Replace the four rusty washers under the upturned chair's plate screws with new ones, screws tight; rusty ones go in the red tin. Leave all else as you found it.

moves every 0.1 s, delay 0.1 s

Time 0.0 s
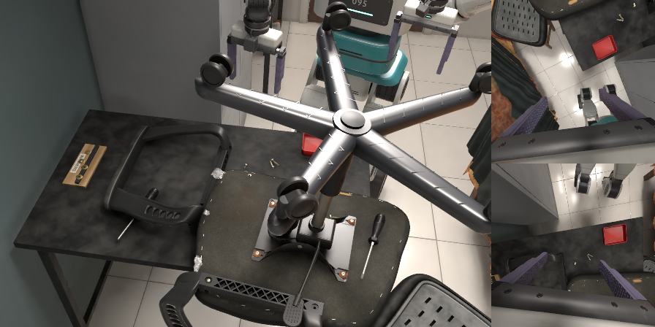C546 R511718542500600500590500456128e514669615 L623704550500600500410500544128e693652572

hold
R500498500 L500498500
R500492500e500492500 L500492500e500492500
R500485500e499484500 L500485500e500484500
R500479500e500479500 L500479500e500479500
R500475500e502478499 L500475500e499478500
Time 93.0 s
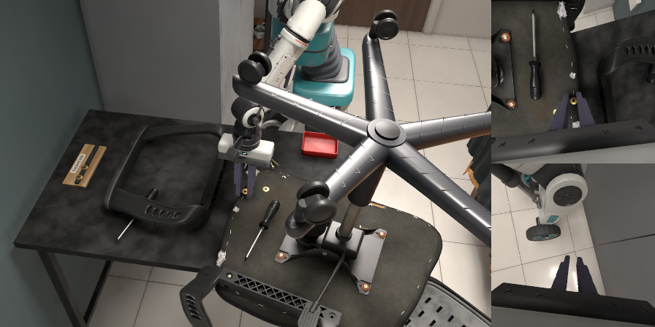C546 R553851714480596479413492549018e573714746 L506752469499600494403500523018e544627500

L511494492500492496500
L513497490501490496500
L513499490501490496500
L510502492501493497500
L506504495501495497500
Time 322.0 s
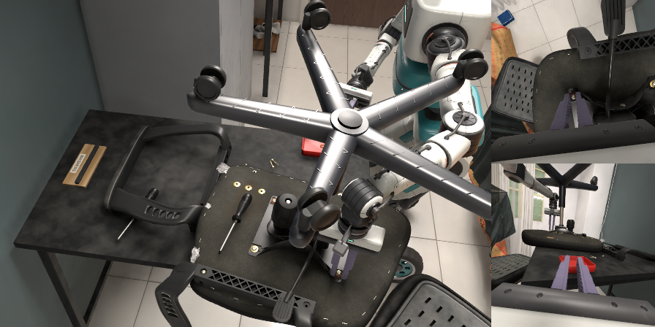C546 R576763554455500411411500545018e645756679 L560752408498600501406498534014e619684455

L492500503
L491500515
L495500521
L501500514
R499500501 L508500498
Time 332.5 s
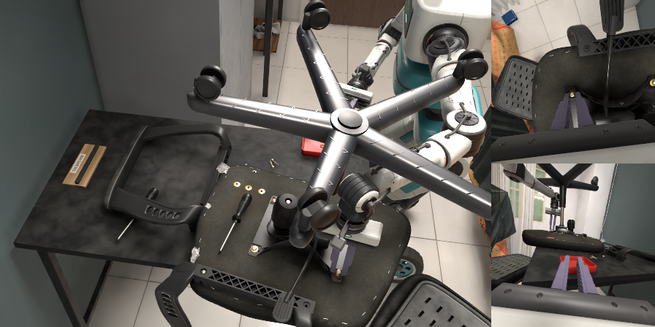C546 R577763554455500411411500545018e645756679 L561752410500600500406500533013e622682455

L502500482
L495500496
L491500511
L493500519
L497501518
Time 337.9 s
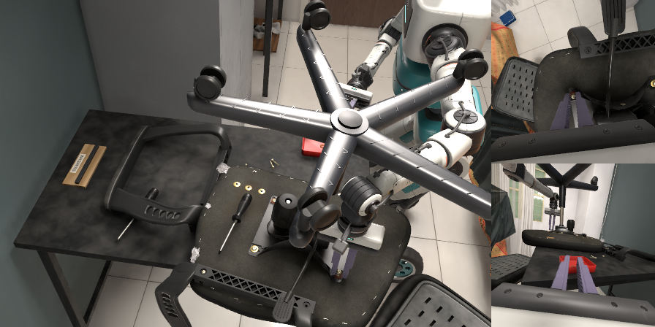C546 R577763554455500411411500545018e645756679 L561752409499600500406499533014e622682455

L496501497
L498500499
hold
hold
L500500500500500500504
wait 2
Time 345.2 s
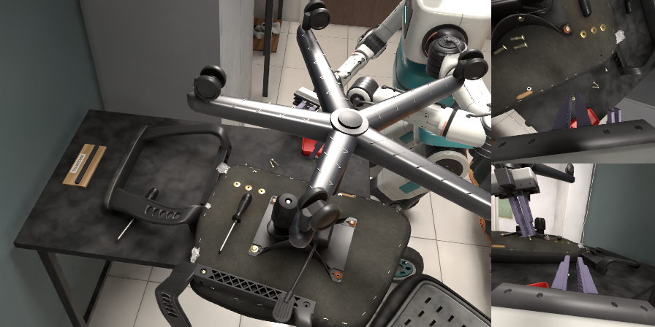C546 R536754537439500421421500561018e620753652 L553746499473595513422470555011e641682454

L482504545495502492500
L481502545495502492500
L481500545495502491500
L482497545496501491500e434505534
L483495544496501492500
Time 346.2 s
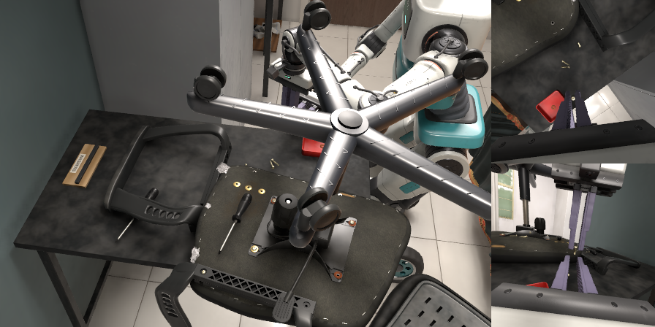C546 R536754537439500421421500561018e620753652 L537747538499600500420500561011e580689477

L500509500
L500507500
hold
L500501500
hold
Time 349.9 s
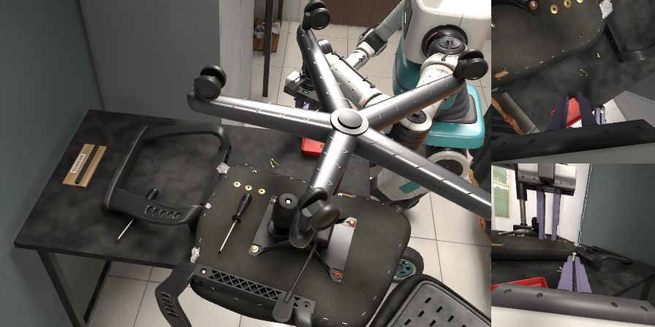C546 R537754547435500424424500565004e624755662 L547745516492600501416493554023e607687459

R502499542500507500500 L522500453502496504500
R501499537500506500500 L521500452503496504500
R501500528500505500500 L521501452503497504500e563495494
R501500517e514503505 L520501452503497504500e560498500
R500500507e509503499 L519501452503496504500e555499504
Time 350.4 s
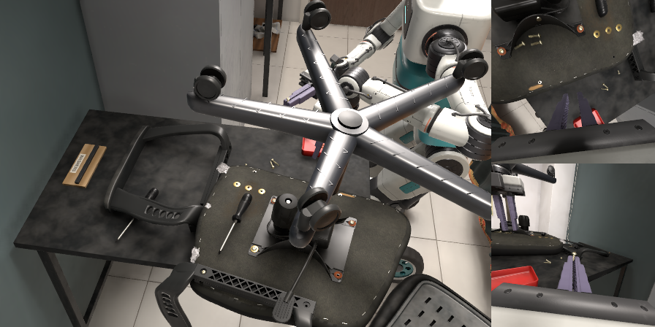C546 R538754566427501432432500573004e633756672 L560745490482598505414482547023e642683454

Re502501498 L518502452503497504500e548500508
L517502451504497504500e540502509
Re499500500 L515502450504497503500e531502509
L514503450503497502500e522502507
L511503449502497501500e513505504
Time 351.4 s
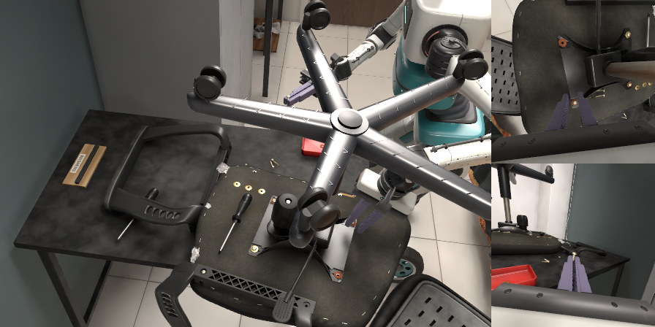C546 R538754567427501432432500573004e634756672 L573748434475596514410472534023e656684456

L482503450494498490500
L475502454492498486500
L474502465491498486500
L478502478492499489500
L486500488495500493500
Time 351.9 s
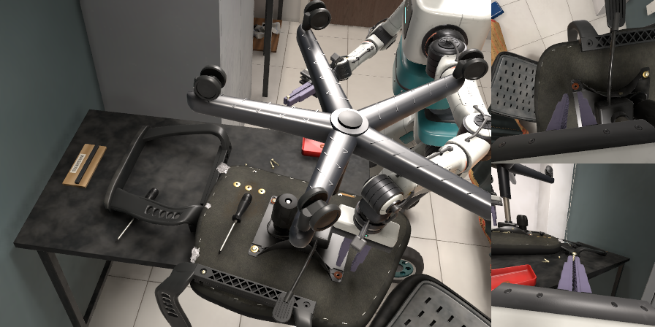C546 R537754567427501432432500573004e634756672 L563749411496600504406495532023e623685454

L493500496497500497500
L498500499
hold
hold
L500503499
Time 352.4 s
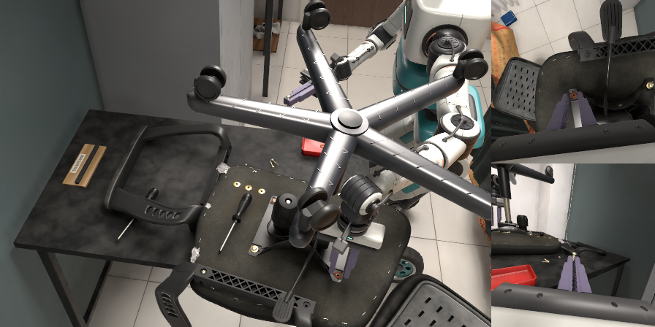C546 R538754567427501432432500573004e634756672 L561749409500600500405500532023e620685455

L501506497
L500507498
L499506500
L499504501
L498502501
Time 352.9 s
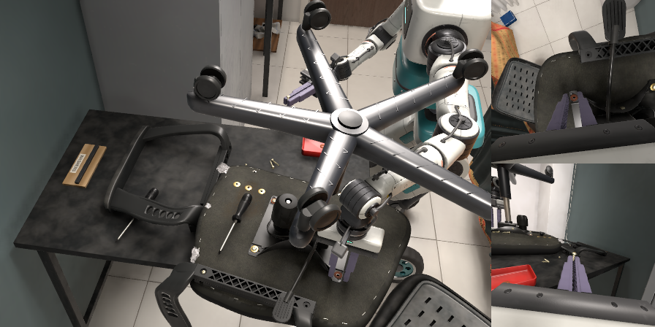C546 R538754567427501432432500573004e634756672 L561752408500600500405500533023e619685455

L498503500
L499504500
L500504500
L500503500
hold
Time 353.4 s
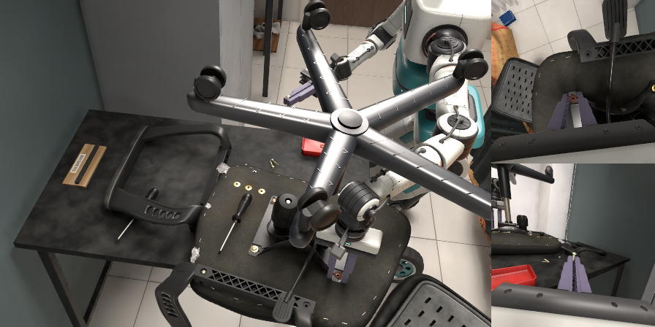C546 R538754567427501432432500573004e634756672 L560754408500600500405500533022e619686455

hold
L500502500500500500491
hold
hold
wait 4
L500502500500500500495
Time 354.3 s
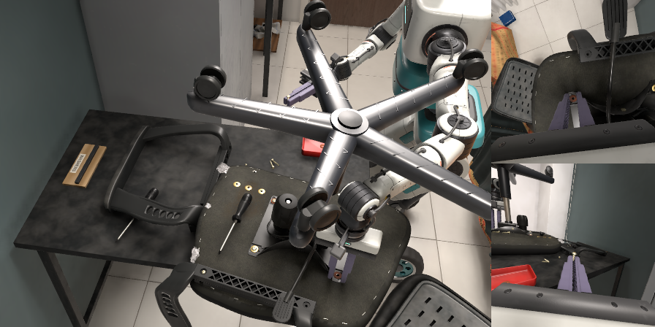C546 R538754567427501432432500573004e634756672 L560754408500600500405500533018e619686455

R500500500500501500500
hold
R500500499500500500500 L500501500
L500498500
L500493500
L500487500
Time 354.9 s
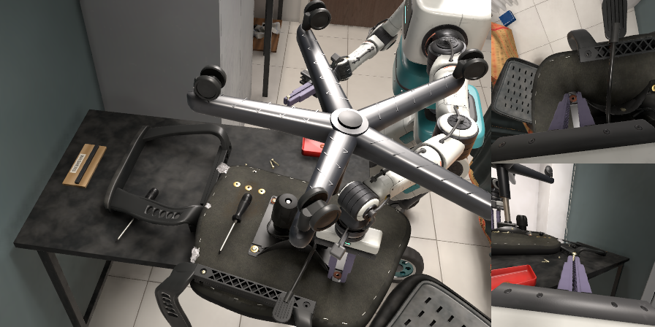C546 R538754567427501432432500573004e634756671 L560753408500600500405500533018e619685455

L503487504502501501500
L508493511507503503500
L514497518511504506500
L518498523514506508500
L520497528515507508500e533501497
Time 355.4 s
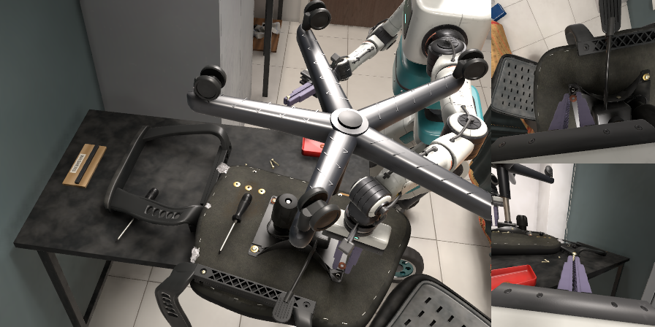C546 R538754567427500432432500573004e634756671 L564749414493599511407490536018e629684454

L520497531514508508500
L521497534513509509500
L523496538512510509500
L523496542510512509500
L522497546508514509500
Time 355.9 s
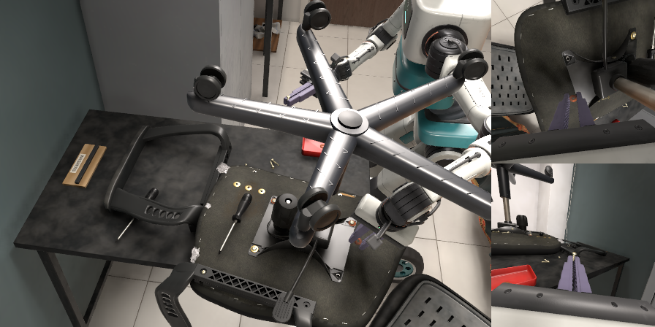C546 R538754567427500432432500573004e634756671 L576747433481591536419465546018e650685455

L520497549506514508500e535509509
L517497550504515507500
L514498550501516506500
L511498551499516506500
L507498551498517505500
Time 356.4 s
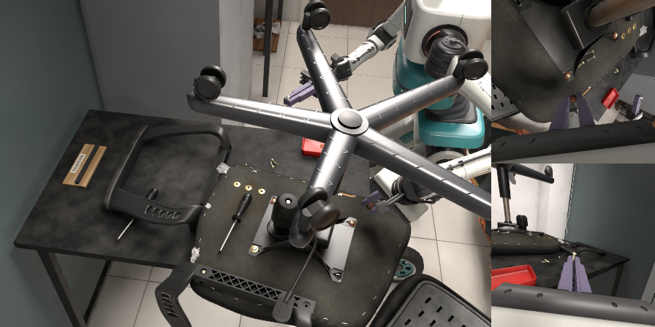C546 R538754567427500432432500573004e634756671 L584746457480586546438452562018e665688459

L503499550497517504500e506503503
L499500548496517504500e499503500
L496500546496517503500e494503497
Re499499501 L493501546496517503500
L490503545496517503500
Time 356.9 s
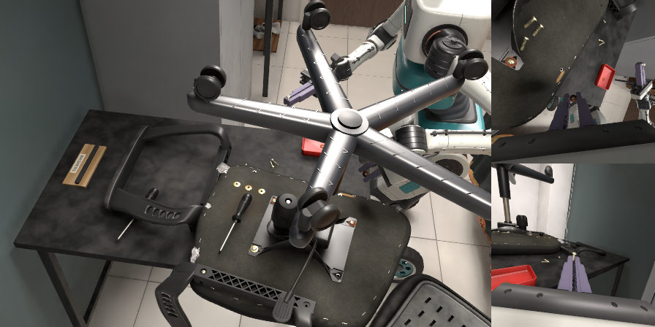C546 R538754567427500432432500573004e634756671 L585745487489589545467454583018e666690460

L488504544497517503500
L486504543497517503500
L484507542497517503500
L482510541498517503500
L481514541499517503500
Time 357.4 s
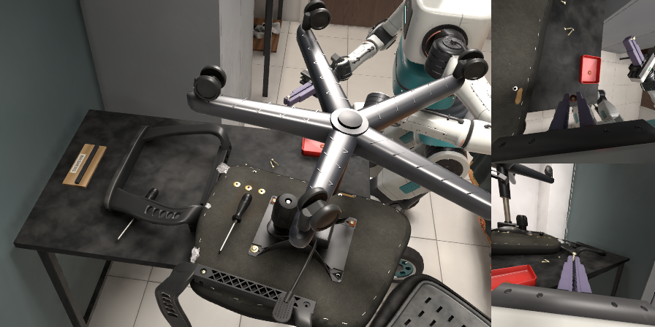C546 R538754567427501432432500573004e634756672 L577748511499591541499459591018e644688454

L481517541499517504500
L481520541498517504500
L482524539497516503500
L486525534497514502500
L490520525498510502500
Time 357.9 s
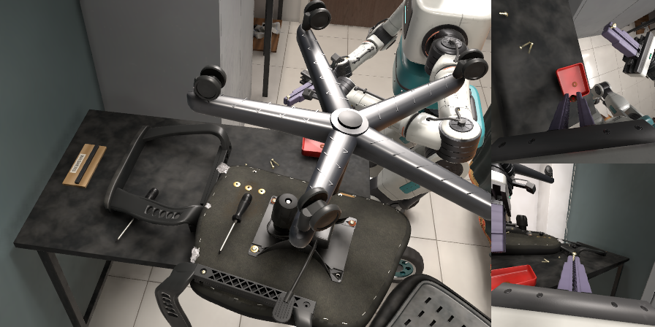C546 R538754567426501432432500574004e634756672 L567760533507593536530464588018e612687457

L495513515499506502500
hold
hold
hold
hold
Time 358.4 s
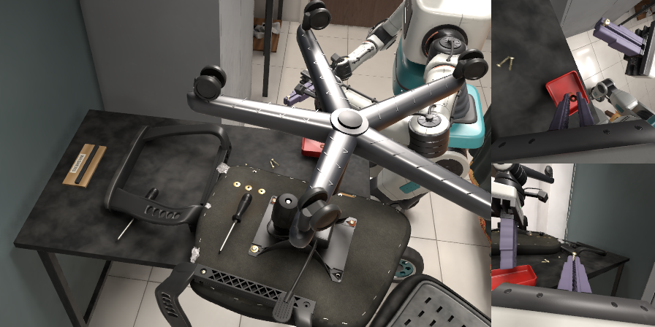C546 R538754567427500432432500573004e634756672 L565764538508594534538466586018e607688459

L499500500
L499501500
L500505500
L500509500
L500512500500500499500
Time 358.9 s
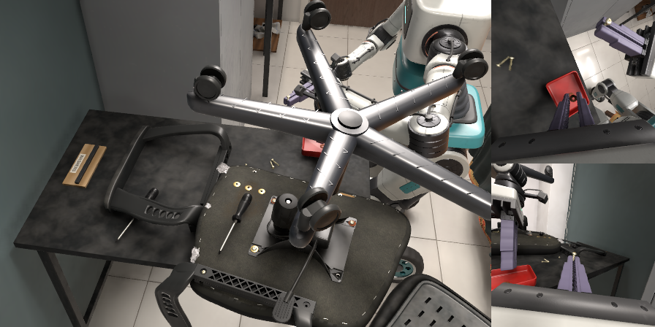C546 R538754567427501432432500573004e634756672 L565766538508594534538466586018e606688459

L500513500
L500511500
L499508500
L500504500
L500501500
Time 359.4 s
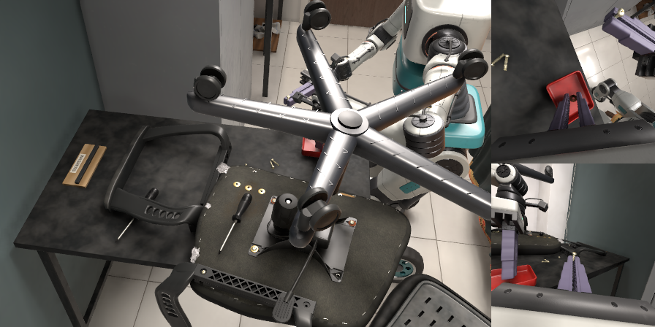C546 R538754567427501432432500573004e634756672 L565771539509594534537465586018e605689460

hold
hold
L500500500500500500510
L500500500500500500508
hold
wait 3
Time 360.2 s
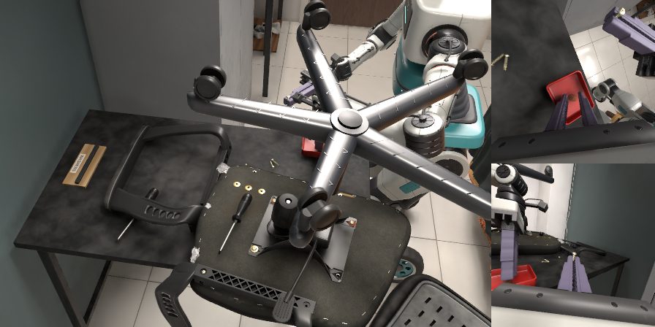C546 R538754567427501432432500573004e634756672 L565771539509594534537465586026e605689460

hold
hold
L500492500
L500478500
L495472494499499500500
L485475485496499500500
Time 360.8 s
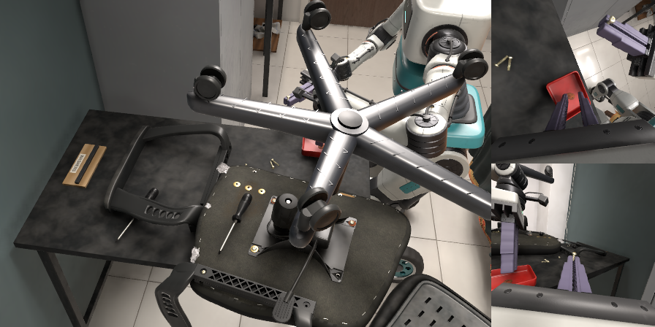C546 R538754567427500432432500573004e634756672 L564765538509594534537466586026e606689459

L476479475493499500500
L471480468491499501500
L469480464491499503500
Re500500500 L468482462490498503500e495493502
L468484460490498503500
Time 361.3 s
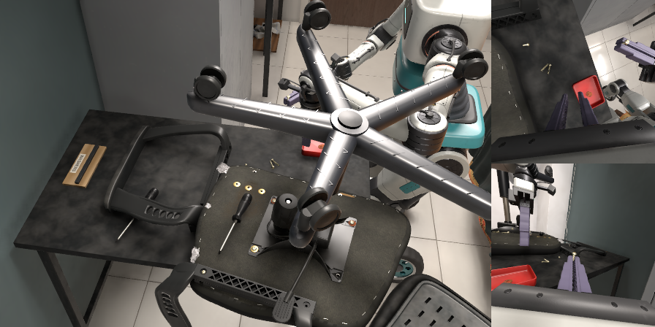C546 R538754567427501432432500573004e634756672 L548753520505598519535481592026e603686460

L468486459490499504500
L468489459491499504500
L468491458491499503500
L469494458492499502500
L469497457493499502500
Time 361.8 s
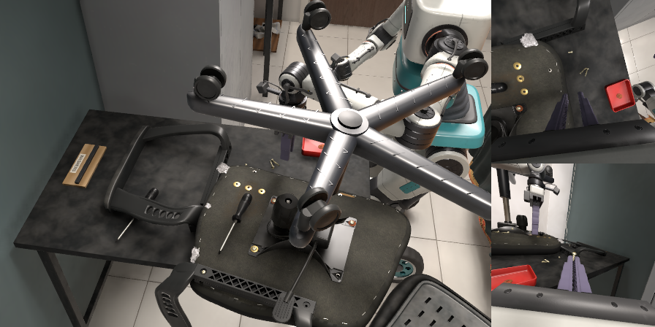C546 R538754567427501432432500573004e634756672 L533747499500600504534496594026e600684462

L470501456494499502500
L472504456495499502500e489496507
L476505462496499501500
L481504470
L489504481498500500500
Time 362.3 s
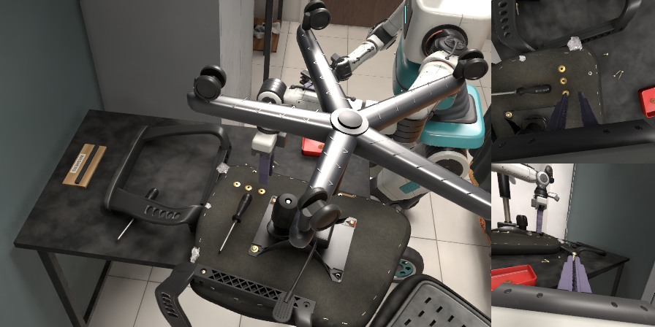C546 R538754567427501432432500573004e634756672 L518748475499600496532504595026e593683466

L495502492
L499501499499500501500
hold
L500500500
L500503500
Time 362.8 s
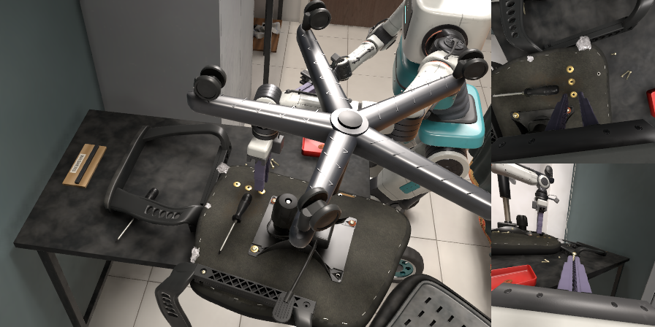C546 R538754567427501432432500573004e634756672 L516748473498600494532506594026e592683466

L499508501
L499510501
L499509501
L500508500499500501500
L500506500
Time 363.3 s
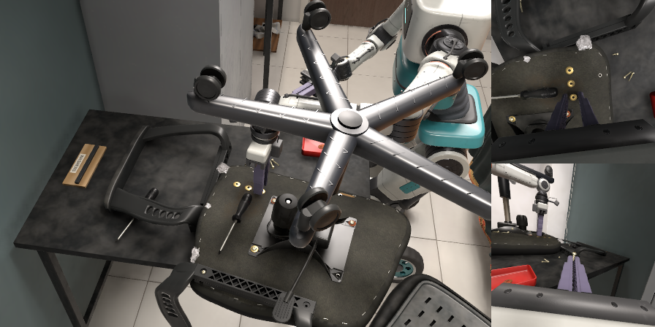C546 R538754567427501432432500573004e634756672 L516753473498600494532507594026e592684467

L500505500500500500500
L499504500
L500504500
L500503500
hold
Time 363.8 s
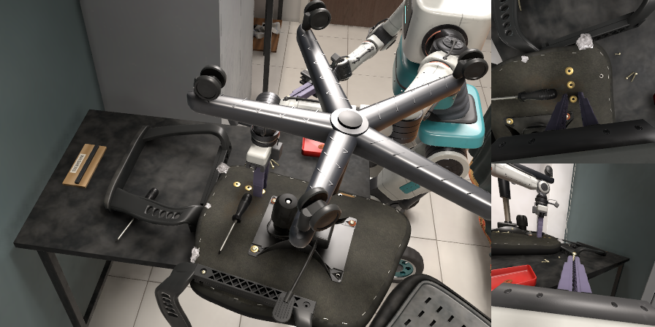C546 R538754567427500432432500573004e634756672 L516755473498600494532507594025e592685467

hold
L501503499500500500488
hold
hold
hold
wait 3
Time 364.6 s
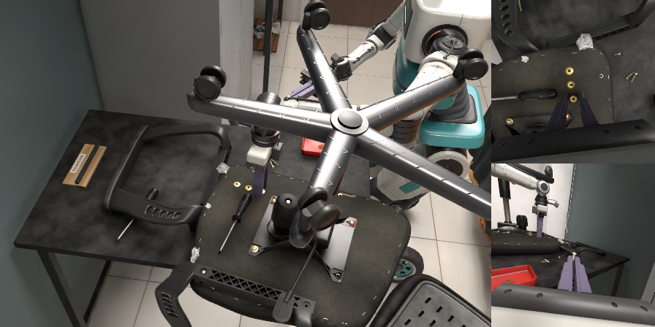C546 R538754567427500432432500573004e634756672 L516755473497600494532507594025e592685466

L500503499
hold
hold
L500503499500500500495
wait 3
L501501499
L501498499
L500493499
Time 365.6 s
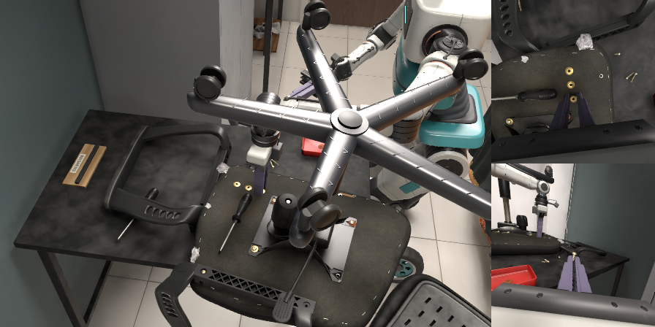C546 R538754567427500432432500573004e634756672 L516755473497600494532507594018e592685466

L500486500
L503486502501498501500
L507491504504494504500
L513495505508490507500
L521495505509488508500
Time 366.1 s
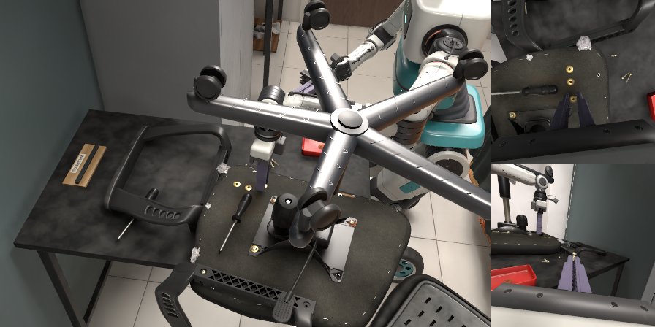C546 R538754567427501432432500573004e634756672 L518749474493600497526504596018e599684462

L528495503509487508500
L532495502510487509500
L536495499510486508500
L540494494509486507500e562509491
L542494490509486507500e564511495
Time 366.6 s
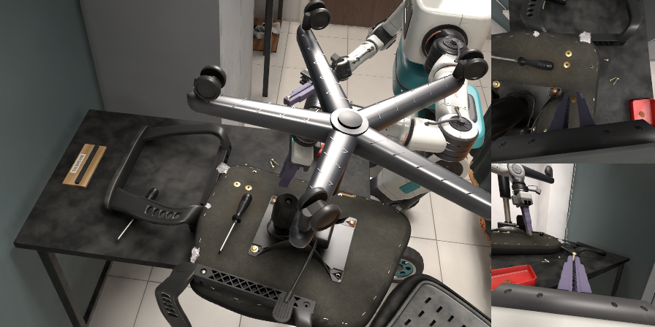C546 R538754567427500432432500573004e634756672 L533747475477597509503491600018e622687454

L542496486510485506500e563512501
L542497480510485504500e559513507
L541497476510485502500
R500500500 L538499471509485500500
L533500466509484498500
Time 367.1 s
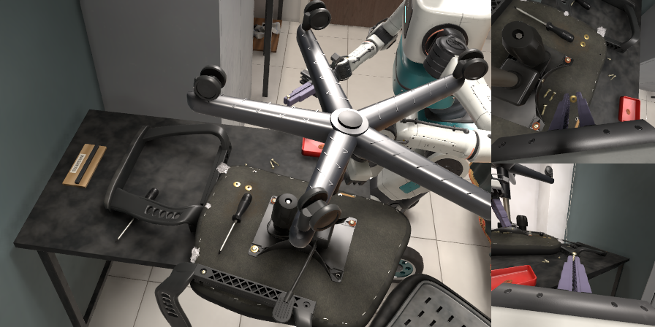C546 R538754567427500432432500573004e634756671 L558744465462591518474471592018e660694458

L527501462509484496500
L521503459508484494500e506500502
L514504457506485492500e493499497
L508504457505485491500
L502504458504485490500
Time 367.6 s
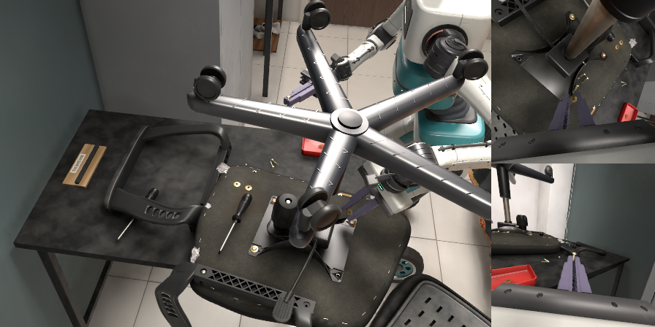C546 R538754567427501432432500573004e634756672 L570745445464591521449462577018e663694459

L498505459502485489500
L494505459500485488500
L490505460499486488500
L487505464497486488500
L485504467495486488500
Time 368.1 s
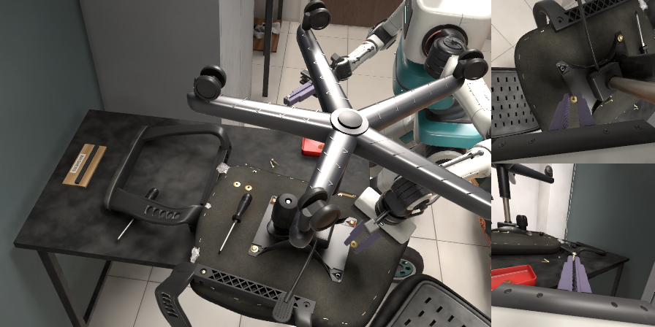C546 R538754567427501432432500573004e634756672 L569747421480596517421473555018e640687454

L483503471494487488500
L482503474492487489500
L484502480491489490500
L488501487492492493500
L492500493494495496500
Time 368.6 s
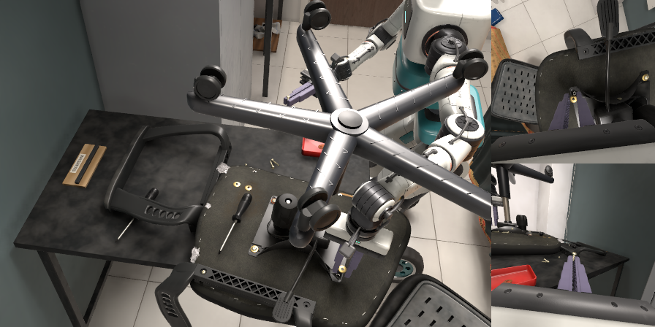C546 R538754567427501432432500573004e634756672 L561749408496600505407494537018e620686455

hold
hold
hold
L501504502
L502508504
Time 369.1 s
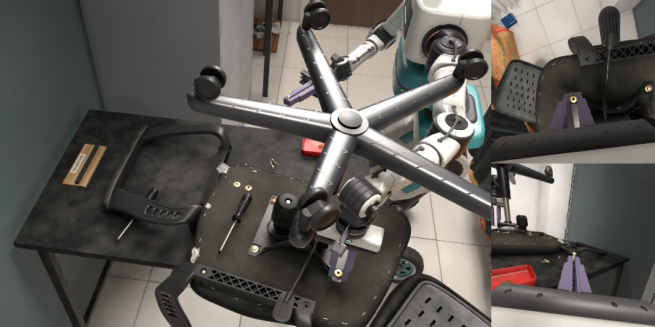C546 R538754567427501432432500573004e634756672 L559749406499600500406500533018e617686455

L503508504
L501507503
L500506502
L500504501
hold
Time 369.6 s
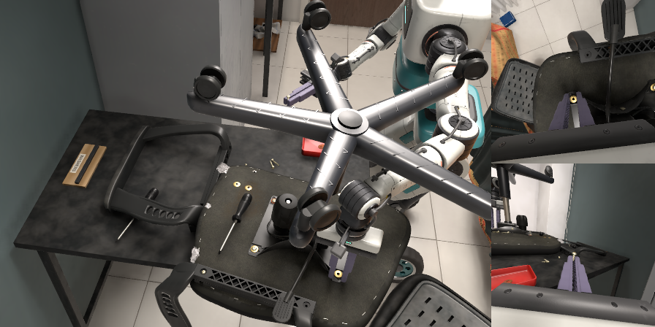C546 R538754567427501432432500573004e634756672 L560753408500600500406500533018e619686455

hold
L500500500
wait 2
L500501500
L500502500
L500502500
L500502500
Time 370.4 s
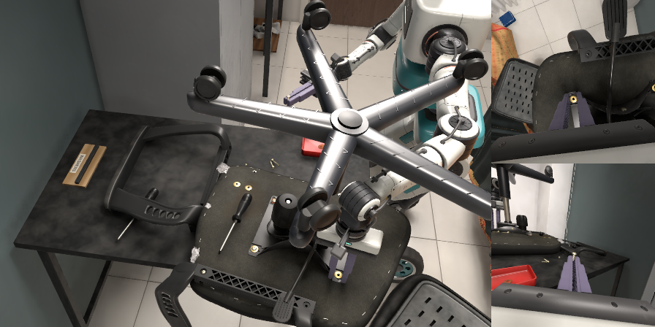C546 R538754567427501432432500573004e634756672 L560754408500600500406500533018e619686455

L500502500500500499500
hold
hold
L500502500
L500500500
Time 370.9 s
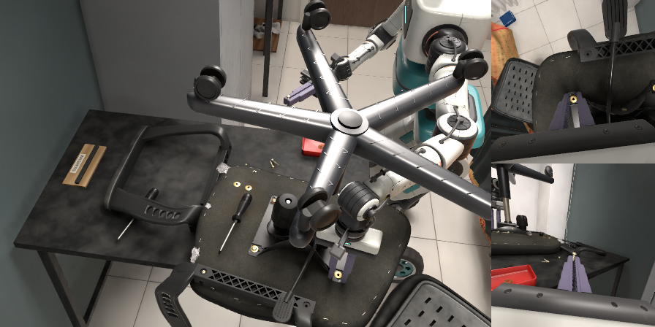C546 R538754567427500432432500573004e634756672 L560754408500600500406500533018e619686455

hold
hold
hold
R499500487500498500500 L500500500500500500510
R498500472500496500500 L500500500500500500503
R498501463500494500500
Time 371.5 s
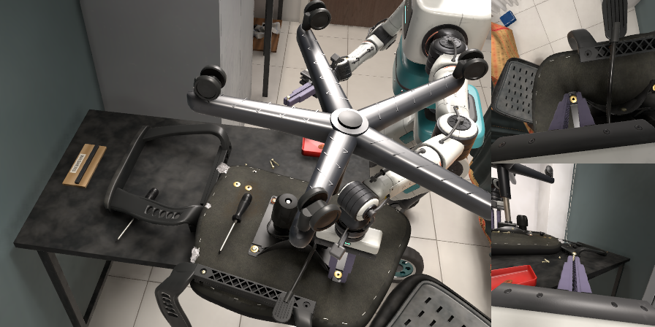C546 R537754565427500431431500573004e633756670 L560753408500600500406500533018e619686455

R499501460500493500500
R498500459500493500500 L498499500
R498500459500493500500 L498496500
R499501467500495500500 L500490500
R500501477500496500500 L502487501501499501500
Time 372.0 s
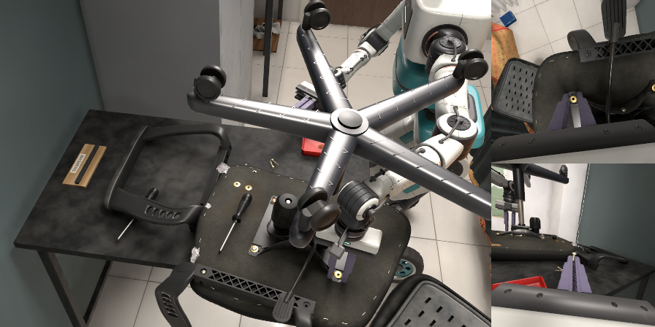C546 R536754543436500423423500564004e622754657 L560753408500600500406500533021e618686455

R500500489 L510491509503500505500
L519497519505501510500
R500499500 L526499531507501513500
L525498542508501513500
L519498550507502511500e560507507
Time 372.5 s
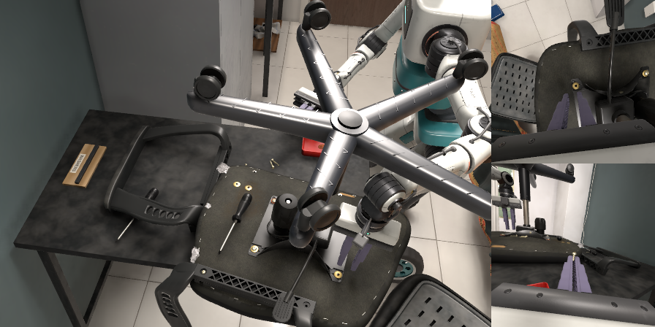C546 R536754537439499421421500561004e620753652 L568749418485599507407483533021e646685454

L513497554504503509500e549510511
L507496554502503506500
L501497554501503503500
L496498554500503500500
L493497554499503499500
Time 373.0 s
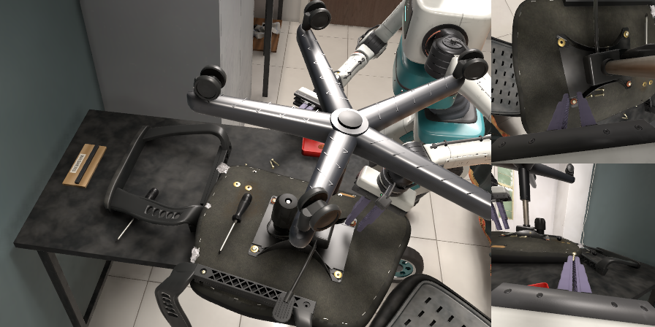C546 R536754537439499421421500561004e620753652 L572747447473596511412471537021e663687458

L490497553498504499500e491499498
L487498551497504498500e482499494
L485498550497503497500e472497492
L484498550497503496500e464497491
L482499549497503496500
